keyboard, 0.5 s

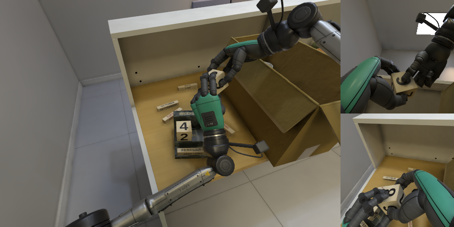R 125 260 428, -56 78 -27, -32 9 94, 46, tips 15 17 124, 23 78 125, 6 78 125, -10 40 61, -21 40 55. L 113 270 408, 21 -8 97, 44 90 -2, 45, tips 15 -16 124, 24 -76 126, 6 -76 125, -11 -43 56, -22 -41 51. Base. Head 16 31. Camera 482, -4 68 73, 100 6 0

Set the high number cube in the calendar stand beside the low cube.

R> x14 ring 0 0 -3 little -1 1 -3 L> z8 thumb -1 25 4 index 1 -13 2 middle 0 -14 3
